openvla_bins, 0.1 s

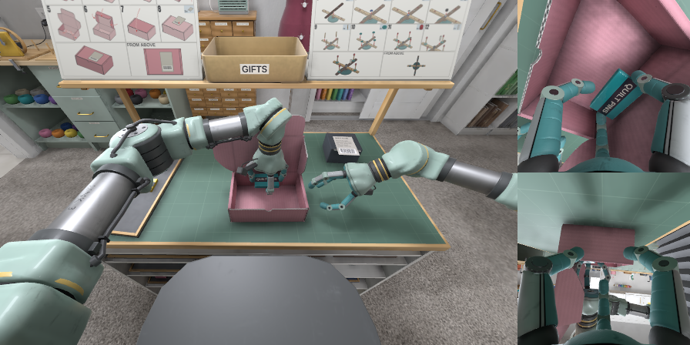R 184 57 582, -79 38 49, -32 43 -84, 66, tips 0 -41 146, 36 21 147, -35 20 147. L 29 37 619, 0 68 73, -91 -30 28, 67, tips 0 53 146, 20 -12 143, -40 -29 146. Base. Head 0 46. Camera 544, 0 -69 -72

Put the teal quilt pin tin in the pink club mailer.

128 128 128 128 128 128 118 128 128 128 128 128 128 128 128 128 128 131 131 128 128 128 94 128 128 128 128 128 128 128 128 128 128 128 128 128 128
